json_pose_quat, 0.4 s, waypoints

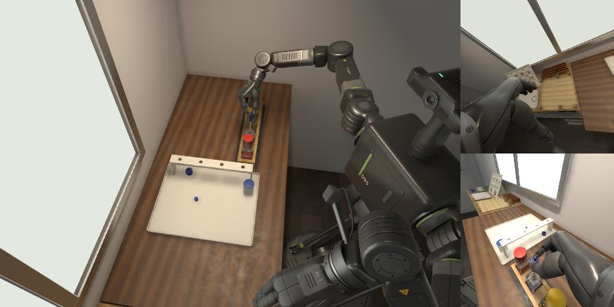R 266 -544 220, -3 57 -82, 99 13 5, 0, tips 15 36 125, 16 57 126, 7 45 63, -11 42 56, -22 42 51. L 478 234 560, 0 0 -100, -100 0 0, 96, tips 15 12 123, 21 -106 124, 4 -106 125, -13 -107 122, -28 -104 102. Base. Camera 618 339 1154, -17 -59 -79, -96 28 0
{"right": {"position": [0.266, -0.544, 0.220], "rotation": [0.206, -0.622, -0.724, -0.214], "gripper": 0.000, "thumb": [0.015, 0.036, 0.125], "index": [0.016, 0.057, 0.126], "middle": [0.007, 0.045, 0.063], "ring": [-0.011, 0.042, 0.056], "little": [-0.022, 0.042, 0.051]}, "left": {"position": [0.478, 0.234, 0.560], "rotation": [0.001, -0.707, 0.707, 0.003], "gripper": 0.096, "thumb": [0.015, 0.012, 0.123], "index": [0.021, -0.106, 0.124], "middle": [0.004, -0.106, 0.125], "ring": [-0.013, -0.107, 0.122], "little": [-0.028, -0.104, 0.102]}, "base": [0.000, 0.000, 0.000]}

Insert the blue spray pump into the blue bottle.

{"right": {"position": [0.267, -0.544, 0.210], "rotation": [0.205, -0.622, -0.724, -0.214], "thumb": [0.016, 0.053, 0.119], "index": [0.019, 0.038, 0.118], "ring": [-0.010, 0.042, 0.056], "little": [-0.021, 0.041, 0.052]}, "left": {"position": [0.478, 0.234, 0.561]}}
